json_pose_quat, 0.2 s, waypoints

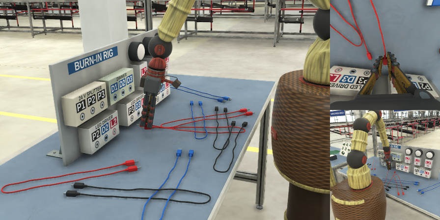R 644 -80 61, 21 -5 -98, 20 98 -1, 14. Camera 572 1162 558, 1 -94 -35, -100 1 -4
{"arm": {"position": [0.644, -0.080, 0.061], "rotation": [0.107, 0.100, 0.989, -0.014], "gripper": 0.014}}

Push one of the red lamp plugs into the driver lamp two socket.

{"arm": {"position": [0.664, -0.042, 0.058], "rotation": [0.105, 0.146, 0.984, -0.017], "gripper": 0.000}}
